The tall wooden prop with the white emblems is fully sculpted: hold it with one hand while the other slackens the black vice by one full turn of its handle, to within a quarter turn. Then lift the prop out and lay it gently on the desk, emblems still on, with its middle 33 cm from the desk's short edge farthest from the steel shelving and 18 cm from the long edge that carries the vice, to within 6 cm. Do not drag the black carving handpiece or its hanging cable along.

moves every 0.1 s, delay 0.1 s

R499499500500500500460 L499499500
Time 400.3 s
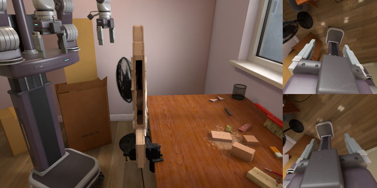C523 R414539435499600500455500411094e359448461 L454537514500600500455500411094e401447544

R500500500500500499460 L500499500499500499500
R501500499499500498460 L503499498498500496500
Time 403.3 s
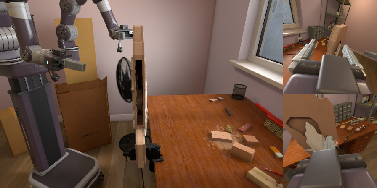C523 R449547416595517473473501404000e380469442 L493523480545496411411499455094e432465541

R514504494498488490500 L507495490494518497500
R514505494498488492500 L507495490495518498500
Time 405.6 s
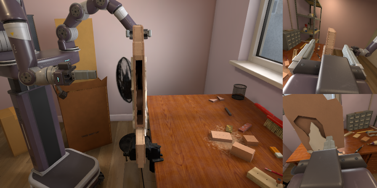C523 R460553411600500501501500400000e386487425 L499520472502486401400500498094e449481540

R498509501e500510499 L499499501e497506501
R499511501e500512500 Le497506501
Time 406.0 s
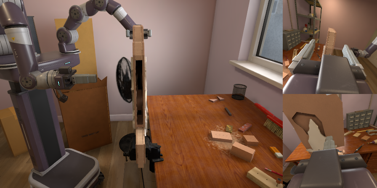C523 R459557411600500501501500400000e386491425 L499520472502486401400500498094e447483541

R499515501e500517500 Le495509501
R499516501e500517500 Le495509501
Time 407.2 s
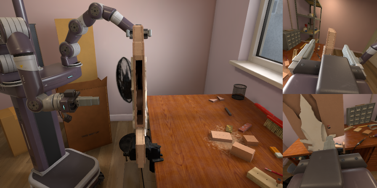C523 R459580411600500501501500400000e386514425 L499519472502487401400500498094e439495542

R499516500e500517500 Le496512501
R499515501e500517500 Le496512501
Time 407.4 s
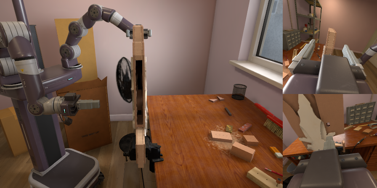C523 R459584411600500501501500400000e386518424 L499519472502486401400500498094e438497542

R499515501e500516500 Le496512500
R499515501e500516500 Le497512500
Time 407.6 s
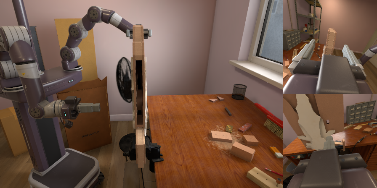C523 R459587411600500501501500400000e386521425 L499519472502487401400500498094e437499543

R499515500e500516500 Le497512500
R499515500e500517499 Le497513500
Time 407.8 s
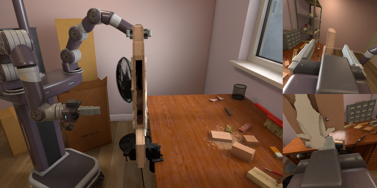C523 R459591411600500501501500400000e386525425 L499519472502487401400500498094e436502543

R499516501e500517499 Le497513500
R499515501e500516500 Le498513500
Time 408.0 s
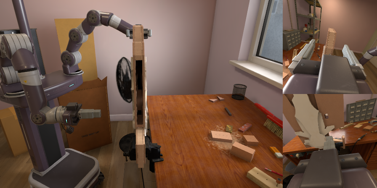C523 R459594411600500501501500400000e386528425 L499519472502486401400500498094e435504543

R499514500e500515500 Le498513500
R499514500e500516499 Le498513500
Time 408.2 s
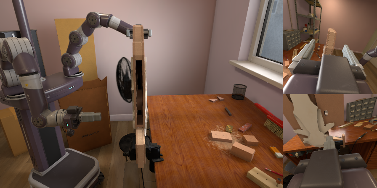C523 R459598411600500501501500400000e386532425 L499519472502486401400500498094e434507543

R499515501e500516500 Le498513500
R500515501e500516500 Le498514500
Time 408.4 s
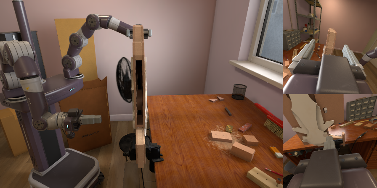C523 R459601411600500501501500400000e386535424 L499519472502486401400500498094e433509543

R500514500e500516500 Le498515500
R499513500e499515500 L499500501e499515500
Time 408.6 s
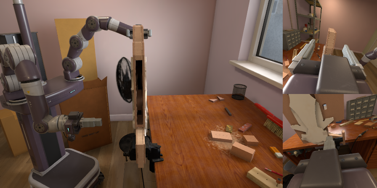C523 R459605411600500501501500400000e386538425 L499519472502487401400500498094e433512543

R499512501e499513501 Le499515500
R499511501e499512501 Le500514500
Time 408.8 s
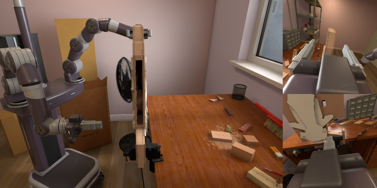C523 R459608411600500501501500400000e386541425 L499520472502487401400500498094e432515543

R499509500e499511500 Le500511500
R499506500e499508500 Le501508500
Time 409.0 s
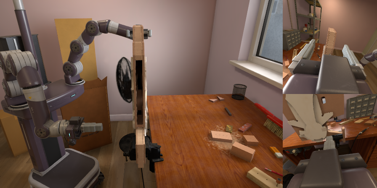C523 R459610411600500501501500400000e386544425 L499520472502487401400500498094e432518544

R499505501e500506500 Le501506500
R499503501e501505499 Le501505499
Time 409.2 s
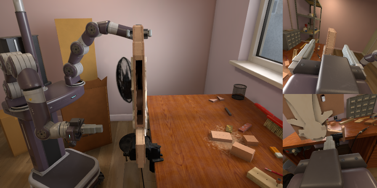C523 R459612411600500501501500400000e386546425 L499520472502487401400500498094e431520544

R500501500e500503499
hold
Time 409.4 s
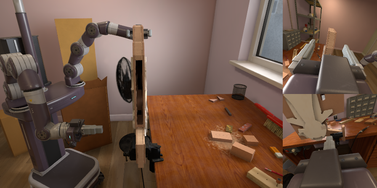C523 R459613411600500501501500400000e386547425 L499520472502486401400500498094e431521544

hold
hold
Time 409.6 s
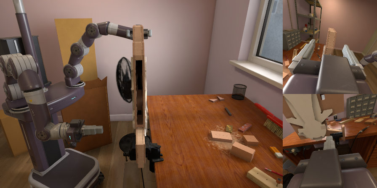C523 R460613411600500501501500400000e386547425 L499520472502486401400500498094e431521544

R499500501
hold
R500502501 L499500498498500500500
R502506502 L498500495496500500500
